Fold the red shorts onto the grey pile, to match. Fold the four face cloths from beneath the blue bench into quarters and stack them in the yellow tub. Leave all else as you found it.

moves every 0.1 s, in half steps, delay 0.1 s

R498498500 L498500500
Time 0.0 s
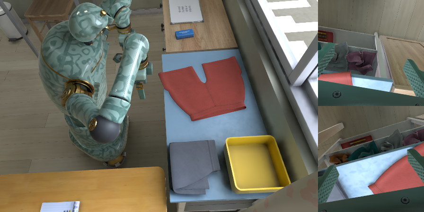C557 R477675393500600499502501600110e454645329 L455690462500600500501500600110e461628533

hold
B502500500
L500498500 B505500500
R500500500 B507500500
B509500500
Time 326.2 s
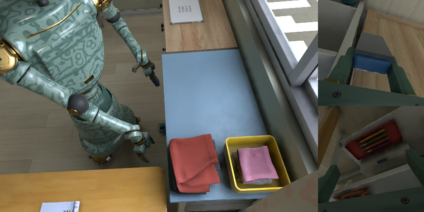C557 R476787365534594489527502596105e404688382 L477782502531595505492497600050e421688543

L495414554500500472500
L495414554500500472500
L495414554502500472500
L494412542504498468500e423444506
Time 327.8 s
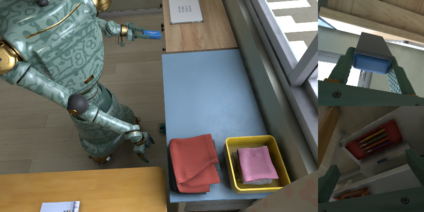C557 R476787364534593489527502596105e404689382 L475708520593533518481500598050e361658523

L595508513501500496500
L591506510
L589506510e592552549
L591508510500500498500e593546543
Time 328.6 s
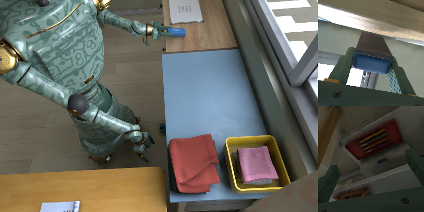C557 R476787365533594489527502596105e403689382 L513711525594528518481500598050e395680542

Re500500500 L545512510e545514508
L531512506e532510504
L514512502e514508498
L500512500e501506494
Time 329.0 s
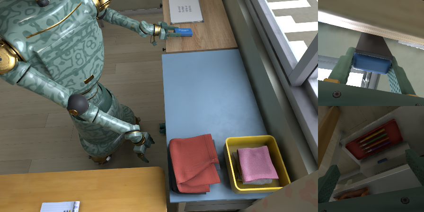C557 R476787365534593488527502596105e404688382 L522713526594528518481500598050e404683543

L496516499e501504496
L498518500e500502498
L498520502e502502498
L498518502e502502498
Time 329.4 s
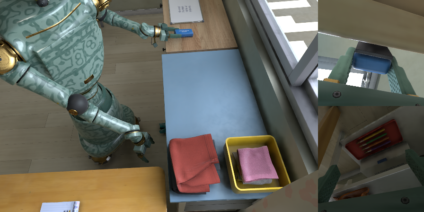C557 R476787365533594489527502596105e404689382 L522715526595526518481500598050e404685541

L498520502e504502501
Re498502500 Le504500503
R500500500 L500510502
hold
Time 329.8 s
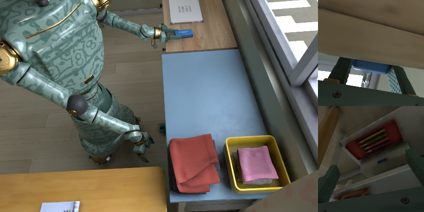C557 R476788365533594489527502596105e403689382 L522718526595526518481499598050e404686540

hold
L498502500500500502526
L498500500
L496496499
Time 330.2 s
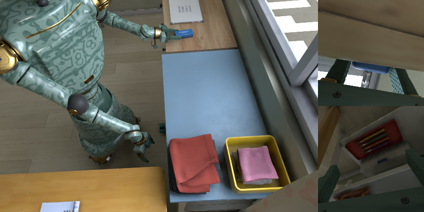C557 R476787365534594489527502596105e404688382 L522718526595526518481499598070e404686540

L490494499
L473492494e479488503
Re500500500 L455492492
L443490488
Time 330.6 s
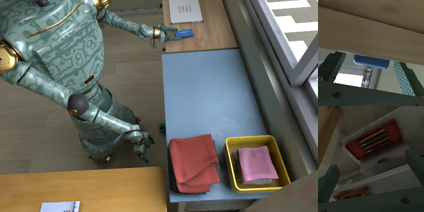C557 R476787365534594489527502596105e403689382 L520717526595527518481500598076e402685541

L439490488
L430494495
L421496504e421466471
L416498511e418458467
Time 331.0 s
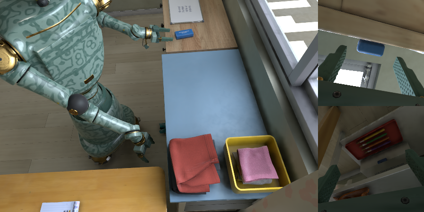C557 R476787365534594489527502596105e404688382 L507716524594527518481500598076e389681537

L420504510500500502500e424460462
L447526507501510508500e459464491
L475550505502522516500
L491564505501528520500
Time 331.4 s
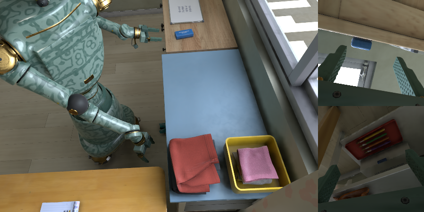C557 R476787365534593489527502596105e404689382 L492718525594530516483499599076e375672532

L494566503501528522500
L492566503501528522500
L492564503501528522500
L489564505501528522500
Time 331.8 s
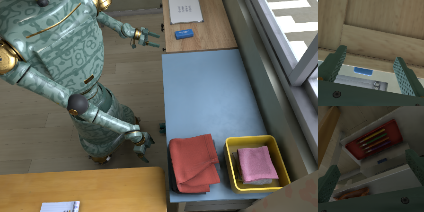C557 R476787365534594489527502596105e404689382 L490731526590544498504497600076e381668541

L490564503501528522500
L488564502501528522500
L488562500503528523500
L489552492510528517500
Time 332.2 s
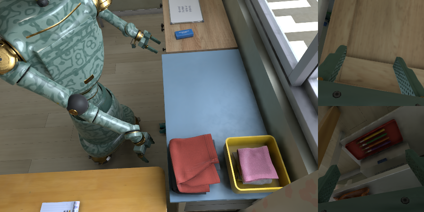C557 R476787365534594489527502596105e404689382 L488745527580557481524498597076e389667547

L490540483518530515500
L491532477523530511500
L489532476523530511500e606458552
Re502498500 L489532476523530511500
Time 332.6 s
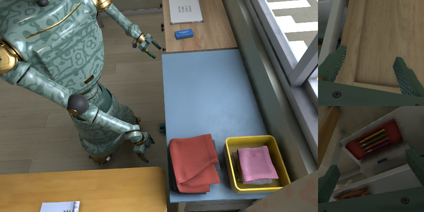C557 R476787365534594489527502596105e404689382 L486754524568568472545492589076e402663556

L489532476523532511500
L489532476523532511500
L489532478523530511500
L489532478523530511500
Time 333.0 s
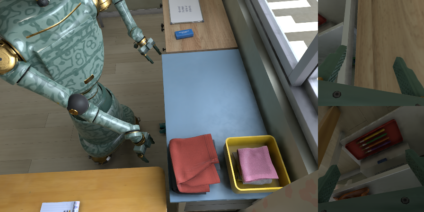C557 R476787365534594489527502596105e404688382 L483761519556577470564482575076e425657563

L489532478523532511500
L489532478523532509500
L489530478523530509500
L489530476523530511500
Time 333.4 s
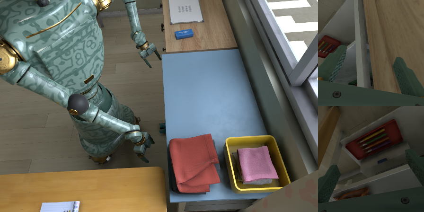C557 R476787365533594488527502596105e404688382 L481768515545585473580476555076e445657560

L489530478525532511500
L488530480525532511500
L487530480523530511500
L487530478523530511500
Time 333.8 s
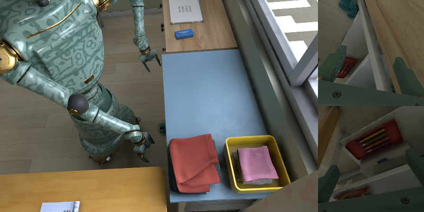C557 R476787365533594489527502596105e404688382 L479774511533592480591474531076e458660555

L487530478523532511500
L489530478523532511500
L488530480523530511500
L488528480523530511500
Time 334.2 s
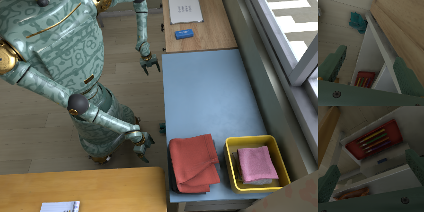C557 R476787365533594489527502596105e404688382 L477781507523597489597478506076e464665549

L490526483521530511500
L493516489513520506500
L497506496
L498500500
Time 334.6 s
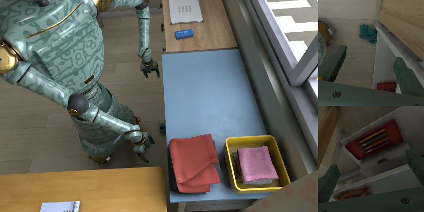C557 R476787365533594489527502596105e404688382 L475786504515599499598485485076e466671543

hold
hold
R500506500e500506500 L500504500
R498514502e494522499 L500512502e498514502
R498524502e484542498 L498522502e498522502
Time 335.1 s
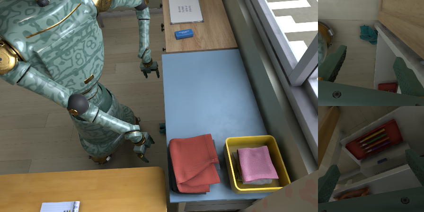C557 R476788365534593488527502596105e404689382 L475786504515599500598485485076e466672543

R500532502e480558497 L498530502502500502500e500530500
R500540502502500500500e484564498 L498538500e502538498
R500548500e494558497 L500546500e501544496
R502552500e504550497 L500550500e499548496
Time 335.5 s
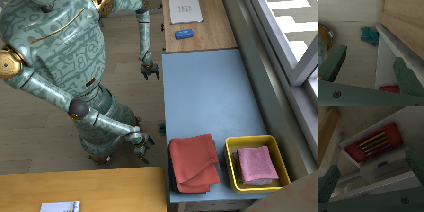C557 R475795365533594489527502596105e401699382 L475793504514599501598486485076e466678543

R502550502500500500500e500554498 L498548502e501546496
R500544502e488562498 L498542502e504542499
R500542500e484564498 L500540500e504540497
R500542500e486562498 L500540500e504540497
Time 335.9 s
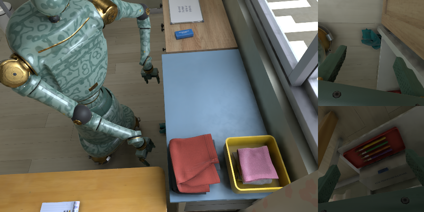C557 R475805365533594489527502596105e400710381 L475803504514599501598486485076e466688542

R500542502e486562500 L498540500e504540497
R500542502e488560500 L500540502e504540497
R500540500e490558499 L500540502e504540497
R500540500e490558499 L500540502e506538497
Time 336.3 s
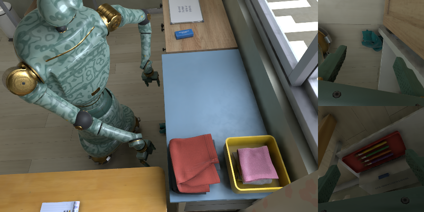C557 R475814365533594489527502596105e397723381 L475812504514599500598486485076e467696541

R500542500e492556499 L500542500e504540497
R500542500500500500500e494556499 L500542500e504540497
R498540502e492556501 L498540500e504540497
R498538502e492556501 L500538500500498500500e506538497
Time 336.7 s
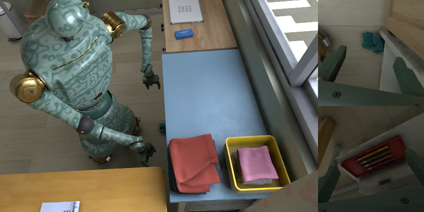C557 R475823365533594489527502596105e396735381 L475821504514599500598486484076e468704540

R500542500e494552499 L500542500e505540495
R500542500500500500500e496552497 L500542500e504540497
R500540500e494554499 L500538500e504538497
R500540500e494554501 L498538502e504538497
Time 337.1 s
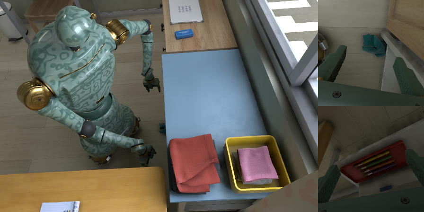C557 R475832365532594489527502596105e394746381 L475829504514599501598486485076e469712539

R500542500e494554499 L500542502e504540497
R500544502e496552499 L500546500e503544494
R500542502e496552499 L500544500e503542494
R502542500e496550499 L500542500e501542494
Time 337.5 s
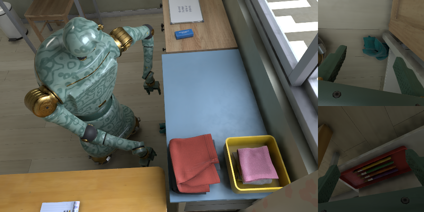C557 R475841365532594489527502596105e393757381 L475838504514599500598486485076e470721539

R500540498e496550499 L500542500e501540496
R502538498e496550499 L500540500e503538496
R502540500e496550499 L500542500e501540494
R502540500e496550499 L502542498500500498500e501540496
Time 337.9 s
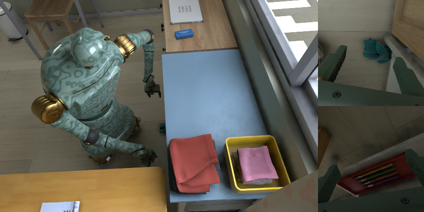C557 R475849365532594489527502596105e392768381 L475847504514599500598486485076e470729538

R500536498500500498500e494550501 L502538500e501538496
R502526498e492548503 L502528498e502530498
R502518498e494534501 L500518498e498520500
R502508500498500500500 L502510498
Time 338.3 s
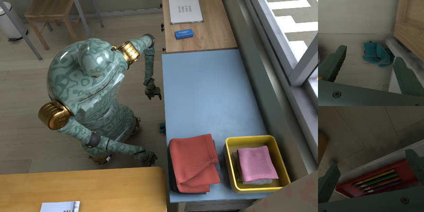C557 R476856365533594489527501596105e391778381 L475855504515599501598486485076e471737537

R502500500 L502504500498500498500
hold
R498502500 L498500502500500500500
hold
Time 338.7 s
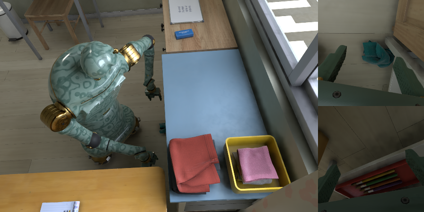C557 R476857365533594489527502596105e391780381 L475856504515599500598485485076e470738537

hold
R498500500
R496500497 L500500498 B500500501
R494500497 L501500496500502500500 B501500503
R492500497500502500500 L501500494 B501499505
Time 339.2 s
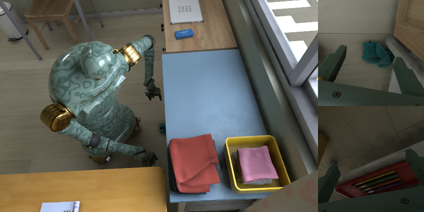C557 R476857365533594489527502596105e391780381 L475856504515599500598485485076e470738537

R491500495500504500500 L501500494500502500500 B502499506
R487500492 L503500492500504500500 B502499507
R487500490500504500500 L503500490500504500500 B502499509
R485500490500504500500 L505500491500504500500 B502499510
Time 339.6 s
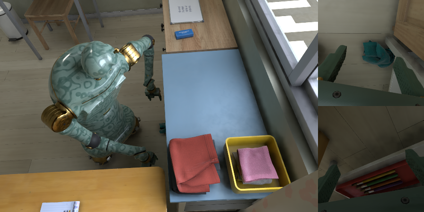C557 R476857364533594489527502596105e391780381 L475856503515599500598485485076e469738538

R481500489500506498500 L504498488500504500500 B503499512
R478500488500506500500 L506500487500506500500 B504499513
R478498486500506500500 L507500485500506500500 B504499515
R476500485500506500500 L507500485500506500500 B504498516
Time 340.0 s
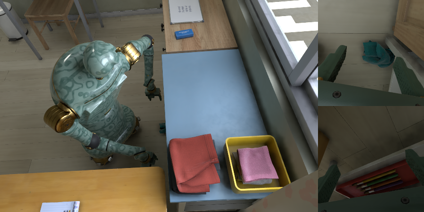C557 R476857364533594489527502596105e390781380 L475856503515599500598485485076e468739539

R472500484500508500500 L505498483500508500500 B504498517
R471500484500508500500 L508498481500508500500 B505498518
R469500483500508500500 L508500481500508500500 B505498519
R470500481500508500500 L508500481500508500500 B505498520
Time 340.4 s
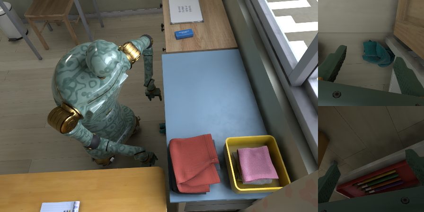C557 R475857364533594489528502596105e390781380 L476856503515599500598485484076e466741541

R466500479500508500500 L507500479500508500500 B505498521
R466500479500508500500 L510500478498510499500 B506498522
R464500480500510500500 L509498476498510499500 B506498522
R465500479500510500500 L509498476500510500500 B506498523
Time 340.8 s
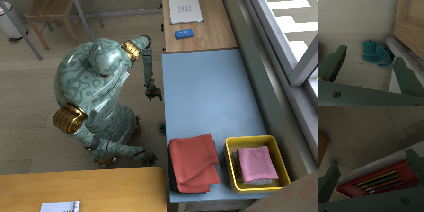C557 R475857364533594489527502596105e390781378 L476856503515599500598485484076e464742543

R463500478500510500500 L510498476500510500500 B506498524
R461500477500510500500 L510500476500510500500 B506498525
R460500475500510500500 L511500476500510500500 B506497525
R460500476500510500500 L510500474500510500500 B506497525
